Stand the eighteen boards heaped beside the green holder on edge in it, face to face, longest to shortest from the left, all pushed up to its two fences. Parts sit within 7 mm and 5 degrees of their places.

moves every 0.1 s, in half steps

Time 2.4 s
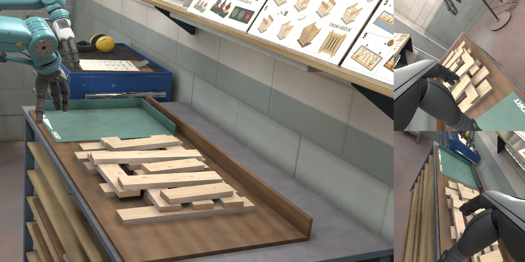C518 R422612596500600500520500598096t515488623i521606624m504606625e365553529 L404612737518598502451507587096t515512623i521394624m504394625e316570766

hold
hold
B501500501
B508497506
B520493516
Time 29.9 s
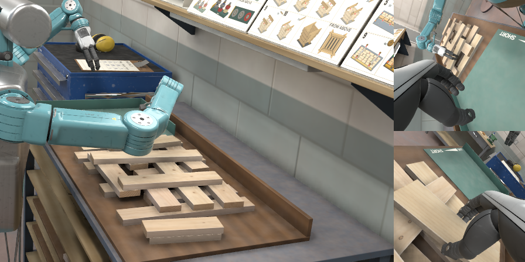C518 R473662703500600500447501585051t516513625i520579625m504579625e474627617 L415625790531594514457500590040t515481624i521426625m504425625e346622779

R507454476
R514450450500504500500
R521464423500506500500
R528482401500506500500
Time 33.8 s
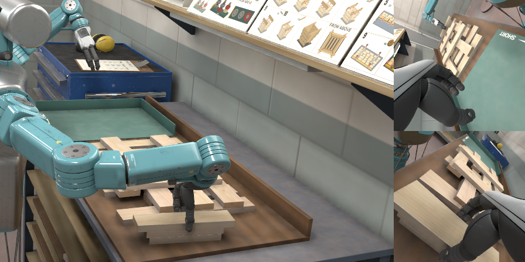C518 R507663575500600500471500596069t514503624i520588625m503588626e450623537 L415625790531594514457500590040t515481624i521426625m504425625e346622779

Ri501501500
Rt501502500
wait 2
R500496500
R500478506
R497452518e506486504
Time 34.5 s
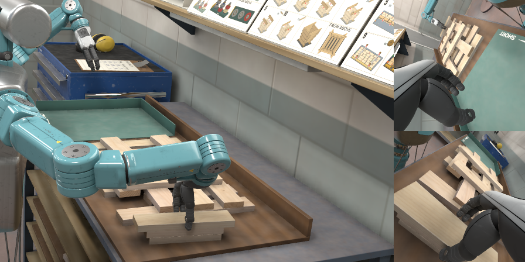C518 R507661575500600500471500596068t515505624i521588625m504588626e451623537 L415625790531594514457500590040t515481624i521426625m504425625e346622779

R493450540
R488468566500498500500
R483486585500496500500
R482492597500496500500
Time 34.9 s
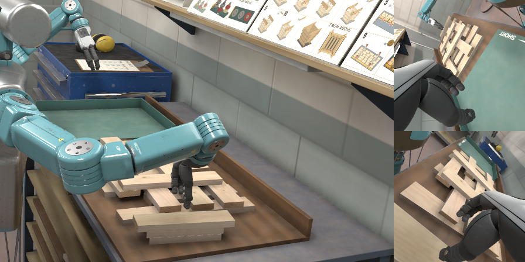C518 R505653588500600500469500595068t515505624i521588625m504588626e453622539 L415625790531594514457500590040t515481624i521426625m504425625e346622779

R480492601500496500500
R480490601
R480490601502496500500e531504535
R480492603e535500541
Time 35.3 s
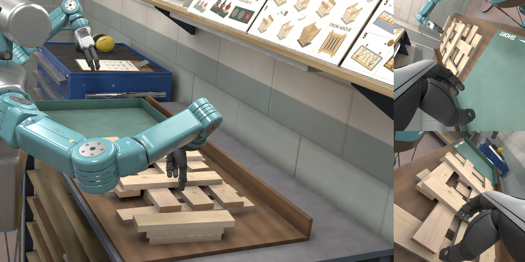C518 R500652609500600499467501594068t515505624i521588625m504588626e459623546 L415625790531594515457500590040t515481624i521426625m504425625e346622779

R480492601500496500500
R480494595
R483498579502498500500
R488506554502498500500
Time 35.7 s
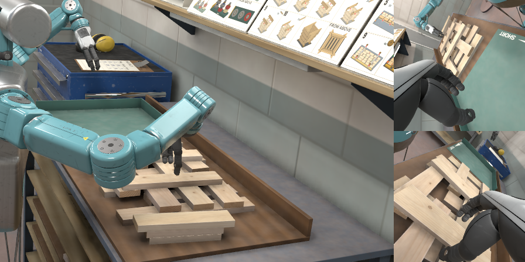C518 R496650629500600499465501594068t515505624i521588625m504588626e466624556 L415625790531594514457500590040t515481624i521426625m504425625e346622779

R495508530
hold
hold
hold
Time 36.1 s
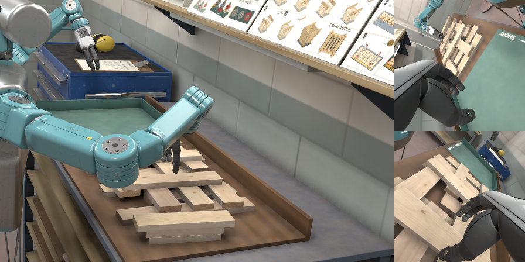C518 R496651633500600499464501593068t515505624i521588625m504588626e468625558 L415625790531594514457500591040t515481624i521426625m504425625e346622779

hold
R504530502
R508556504
R508556502
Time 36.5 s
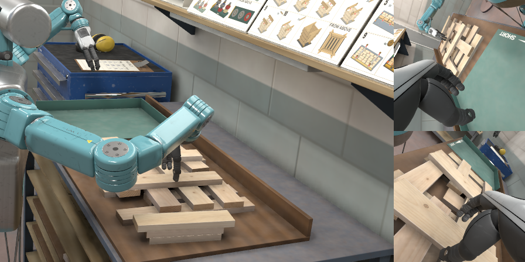C518 R497659634500600499464501593068t515505624i521588625m504588626e467627558 L415625790531594514457500590040t515481624i521426625m504425625e346622779

R504538502
R502520500
hold
R500500500
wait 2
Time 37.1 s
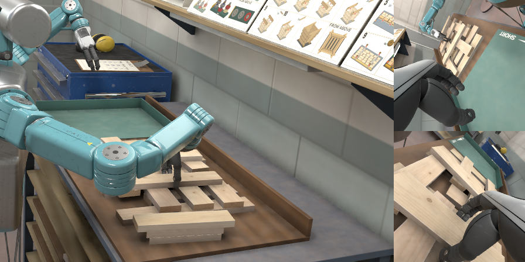C518 R497662634500600500464500593068t515505624i521588625m504588626e467629558 L415625790531594514457500590040t515481624i521426625m504425625e346622779

R500502500t500505500i500495500m500495500
hold
Rt500505500i500495500m500495500
Rt500504500i500495500m500495500
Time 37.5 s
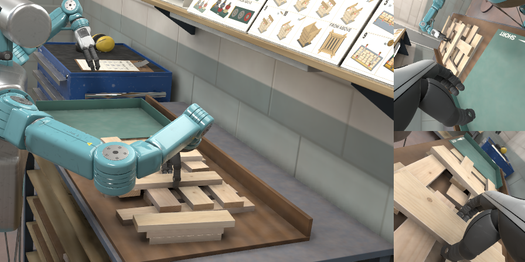C518 R497663634500600500464500593058t515510624i521583625m504583626e467629558 L415625790531594514457500590040t515481624i521426625m504425625e346622779

Rt500504500i500495500m500495500
Rt500504500i500495500m500494500
Rt500514499i500492499m500496499
Rt502529495i500484498m500492498
Rt503541489i499476495m500488496
hold
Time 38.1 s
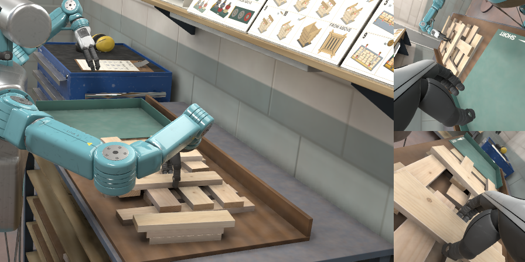C518 R497663634500600500464501593052t515513624i521580625m504580625e467629558 L415625790531594514457500590040t515481624i521426625m504425625e346622779

R500496500t503540488i499473494m500484496
R500490498
R502472488
R505454472e495476486
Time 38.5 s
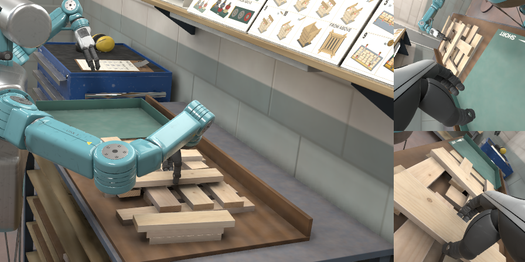C518 R498659632500600499464501593051t515514624i521580625m504580625e467628558 L415625790531594514457500590040t515481624i521426625m504425625e346622779

R510456446500502500500
R513470422
R515486409500502500500
R516496403500504500500
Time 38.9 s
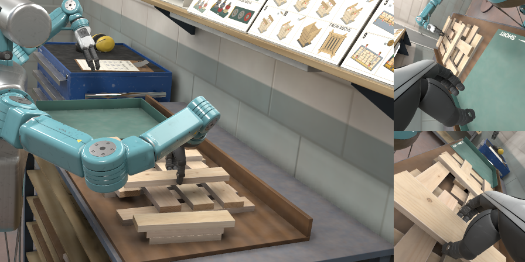C518 R500654615500600500466500594051t515514624i521580625m504580625e462624550 L415625790531594514457500591040t515481624i521426625m504425625e346622779

R516502401
R518502401500504500500
R518502401
R516502401500504502500
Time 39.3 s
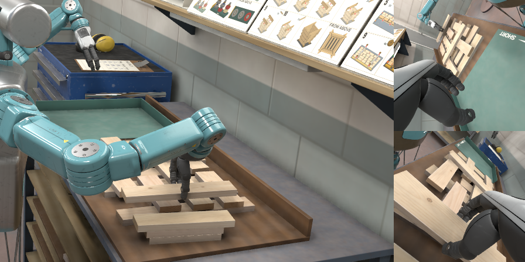C518 R504654594500600501468500595051t515514624i521580625m504580625e455623541 L415625790531594514457500591040t515481624i521426625m504425625e346622779

R516502403
R515502409498504500500
R513508428
R508516452
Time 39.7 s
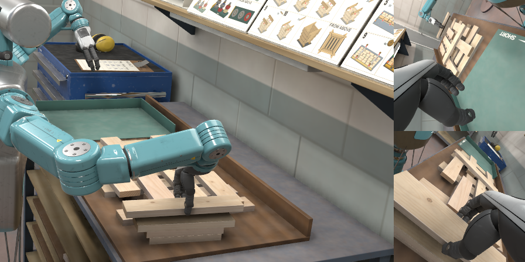C518 R507655577500600501471499596051t515514624i521580625m504580625e451622538 L415625790531594514457500590040t515481624i521426625m504425625e346622779

R505520476
R502518492
R500510500
hold
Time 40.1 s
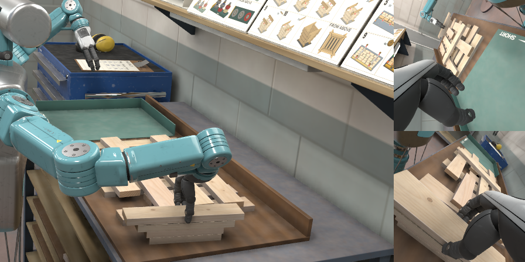C518 R507658575500600500470500596051t515514624i521580625m504580625e451622537 L415625790531594514457500590040t515481624i521426625m504425625e346622779

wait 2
R500500500t501521497i500486498m500492499
R500502500t500499500i500499500m500499500
Ri500501500m500501500
Rt500499500i500502500m500502500
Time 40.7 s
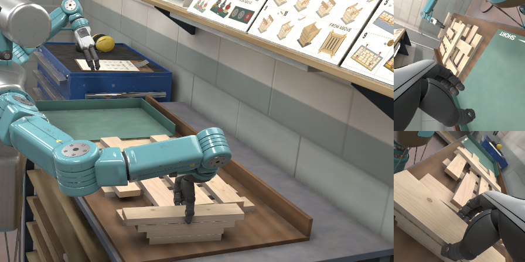C518 R507659575500600500470500596056t515511624i521582625m504582626e451622537 L415625790531594514457500590040t515481624i521426625m504425625e346622779

Rt500499500i500502500m500502500
Rt500498500i500503500m500503500
Rt500492500i500508500m500508500
Rt500493500
Rt500496500i500504500m500504500
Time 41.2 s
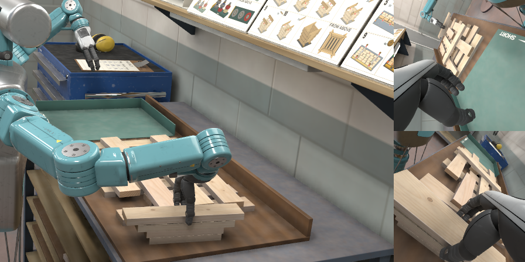C518 R507659575500600500471500596069t515505624i521589625m504589626e451622537 L415625790531594514457500590040t515481624i521426625m504425625e346622779

Ri500499500m500500499
Rt500501500i500499500m500499500
hold
R500492500t500501500
R500480502
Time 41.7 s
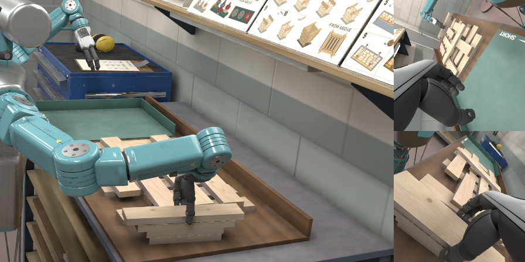C518 R507658575500600500471500596069t515505624i521589625m504589626e451622537 L415625790531594514457500590040t515481624i521426625m504425625e346622779

R496470512
R489462532
R480466557e504492502
R473484583e504492502
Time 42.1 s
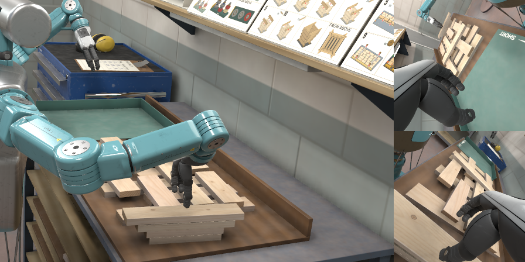C518 R504651583500600499470501596069t515505624i521589625m504589626e452621538 L415625790531594514457500590040t515481624i521426625m504425625e346622779

R466498599
R464500605502498500500
R462500607
R462502609
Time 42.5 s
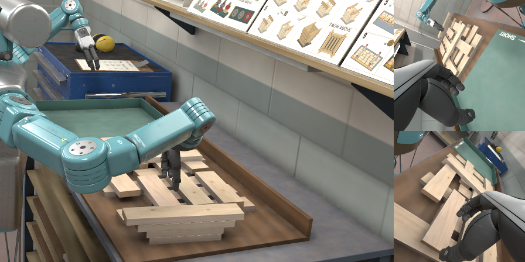C518 R496651606500600499470501595069t515505624i521589625m504589626e454622540 L415625790531594514457500590040t515481624i521426625m504425625e346622779

R464502609
R464502607
R464502607502498500500
R462502607e538504551
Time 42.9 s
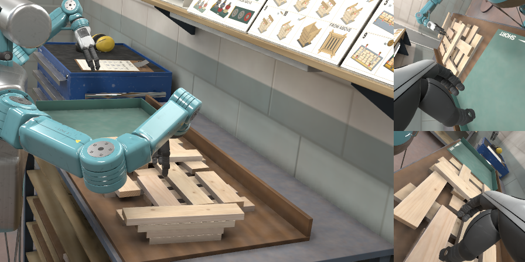C518 R489651629500600500469500595069t515505624i521589625m504589626e462624549 L415625790531594515457500590040t515481624i521426625m504425625e346622779

R462500607
R464500607
R464502607500498500500
R464500607
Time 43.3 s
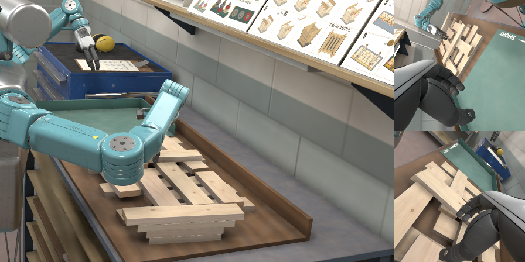C518 R481651652500600499468501595069t515505624i521589625m504589626e470625564 L415625790531594515457500590040t515481624i521426625m504425625e346622779

R464500605e531498583
R464502601e525494581
R471500585
R480500559
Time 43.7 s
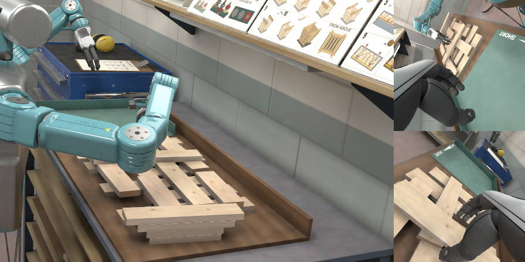C518 R474652671500600499468501595069t515505624i521589625m504589626e476624581 L415625790531594515457500590040t515481624i521426625m504425625e346622779

R489500532
R496500512
R500500502502498500500
hold
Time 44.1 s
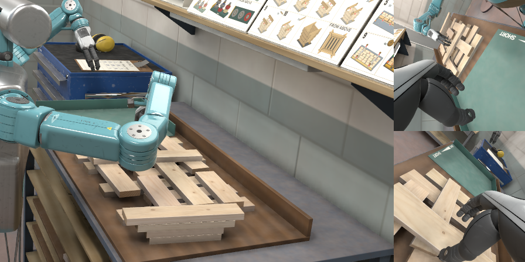C518 R473652674500600500467500594069t515505624i521589625m504589626e477625585 L415625790531594514457500591040t515481624i521426625m504425625e346622779

hold
R514526505
R526552511
R524556509
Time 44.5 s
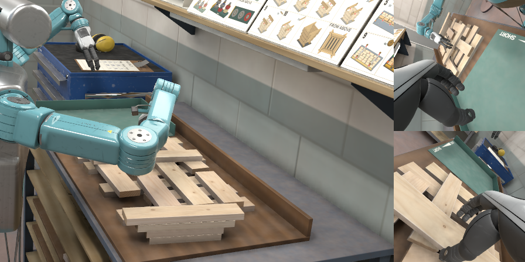C518 R477658675500600500467500594069t515505624i521589625m504589626e476627586 L415625790531594514457500590040t515481624i521426625m504425625e346622779

R512540504
R504522502
hold
hold
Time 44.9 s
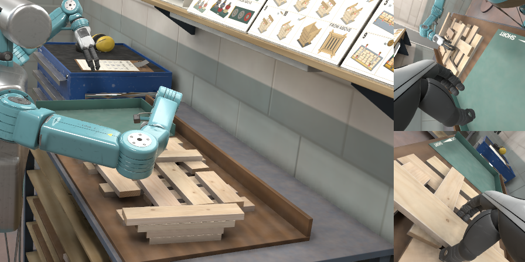C518 R478662676500600500467500594069t515505624i521589625m504589626e476630586 L415625790531594514457500590040t515481624i521426625m504425625e346622779

hold
Rt500503500i500497500m500497500
R500502500t500505500i500495500m500495500
Rm500495500
Rt500505500i500495500m500495500
Rt500504500i500495500m500495500
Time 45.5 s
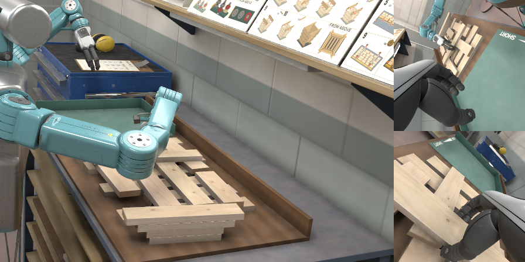C518 R478663676500600500467500594059t515510624i521583625m504583626e476630586 L415625790531594514457500590040t515481624i521426625m504425625e346622779

Rt500504500i500495500m500495500
Rt500500499i500499500m500499500
Rt501515499i500492499m500496499
Rt502530495i500482497m500491498
Rt503540490i500475495m500487497
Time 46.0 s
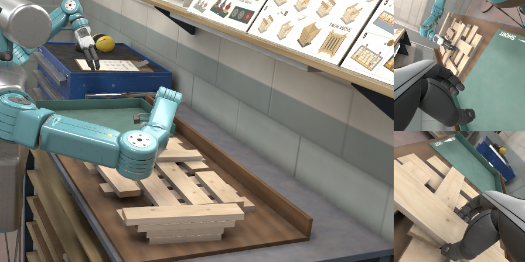C518 R478663676500600500467500594053t515513624i521580625m504581626e476630586 L415625790531594514457500590040t515481624i521426625m504425625e346622779

R500496500
R500490496t503540489i499473494m501484496
R505468484t503539489
R509448468
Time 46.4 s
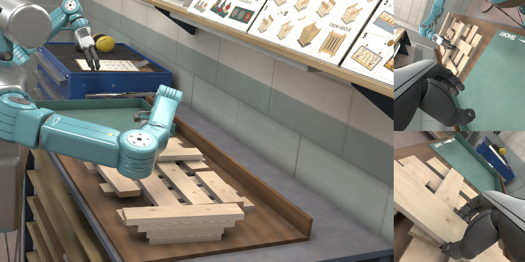C518 R478660674500600500467500594051t515513625i521580625m504580625e476629585 L415625790531594514457500590040t515481624i521426625m504425625e346622779

R518452441e494472452
R525470413500502500500
R530484397
R532494393
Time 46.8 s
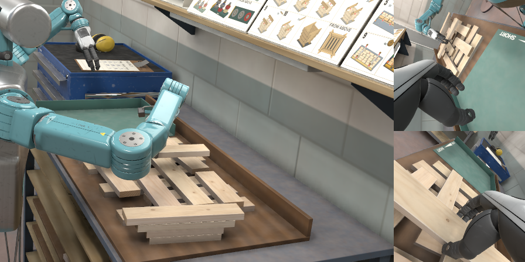C518 R483653658500600500468500595051t515513625i521580625m504580625e473626571 L415625790531594514457500590040t515481624i521426625m504425625e346622779

R532496393
R532496393
R532496393498502500500
R532496393e460486434
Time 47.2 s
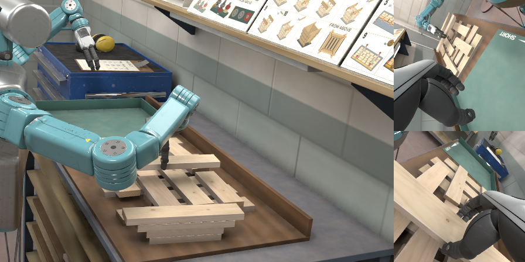C518 R490652635500600500469500595051t515513625i521580625m504580625e466625555 L415625790531594514457500591040t515481624i521426625m504425625e346622779

R530496393
R532496391
R532496393
R532496393500502500500
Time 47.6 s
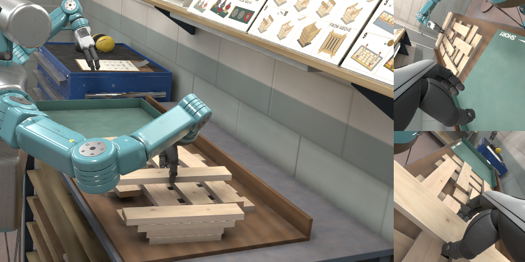C518 R496651612500600500469500595051t515513625i521580625m504580625e457623544 L415625790531594514457500591040t515481624i521426625m504425625e346622779

R532496393
R532496393
R532496393
R530498397498502502500
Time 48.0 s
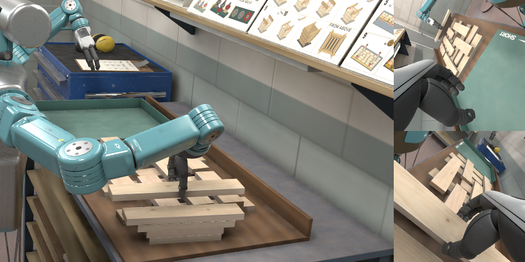C518 R503650589500600501470499595051t515513625i521580625m504580625e452621539 L415625790531594514457500591040t515481624i521426625m504425625e346622779

R525504417
R518510441
R511518466
R504520488
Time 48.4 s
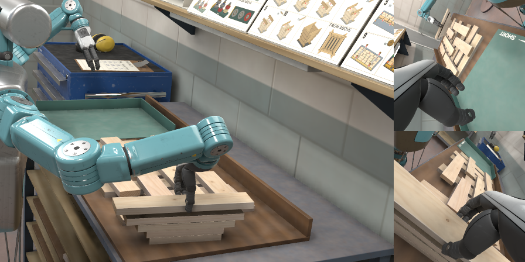C518 R507653575500600501471499596051t515513625i521580625m504580625e452621538 L415625790531594514457500590040t515481624i521426625m504425625e346622779

R500512498
hold
R500500500
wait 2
Rt502521496i499486498m500492498
R500502502t499500500i500499500m500499500
